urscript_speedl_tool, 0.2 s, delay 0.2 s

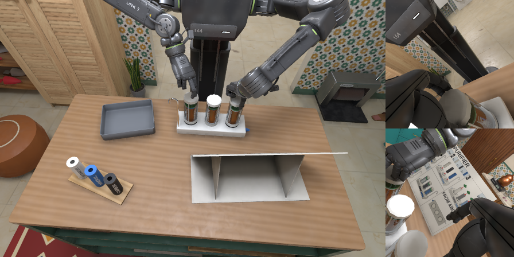R -9 527 567, 0 100 0, 52 0 -86, 72, tips 12 -4 104, 20 79 107, 6 83 106, -8 33 56, -18 33 50. L 178 602 577, 1 100 0, 26 0 -97, 50, tips 13 -8 105, 20 -70 106, 5 -70 105, -8 -34 54, -18 -33 48. Base. Camera 775, 1 80 59, 100 -2 0

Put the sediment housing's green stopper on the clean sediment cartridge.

speedl(in_tool([0.002, 0.001, 0.000, 0.00, 0.00, 0.00]), a=5) # right
rq_move(25) # right
set_thumb([0.000, 0.000, 0.000]) # right
set_index([0.000, 0.000, 0.000]) # right
set_middle([0.000, 0.000, 0.000]) # right
set_ring([0.000, 0.000, 0.000]) # right
set_little([0.000, 0.000, 0.000]) # right
speedl(in_tool([0.001, 0.002, -0.005, -0.01, 0.01, -2.03]), a=5) # left
rq_move(145) # left
set_thumb([0.000, 0.000, 0.000]) # left
set_index([0.000, 0.000, 0.000]) # left
set_middle([0.000, 0.000, 0.000]) # left
set_ring([0.000, 0.000, -0.005]) # left
set_little([0.000, 0.000, -0.006]) # left
set_base([0.000, 0.000, 0.00])
